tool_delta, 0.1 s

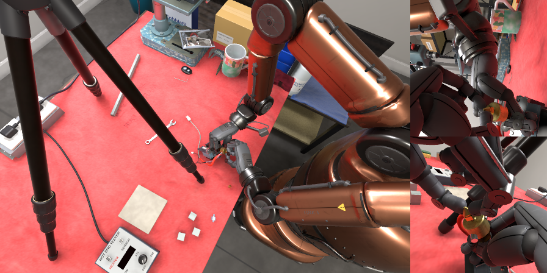R 81 652 227, -12 79 -60, -95 -28 -17, 0, tips 12 45 100, 18 33 101, 4 30 97, -8 37 47. L 101 597 226, -57 70 42, -11 45 -89, 2, tips 15 -26 91, 16 -43 92, 6 -38 53, -8 -36 47. Camera 1466, 6 91 41, 100 -6 0

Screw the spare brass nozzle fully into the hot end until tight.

R500500500500500500500t506519488i491482486m500496498r500499500 L500500501500500500507t500506500i499495500m500500500r500500501
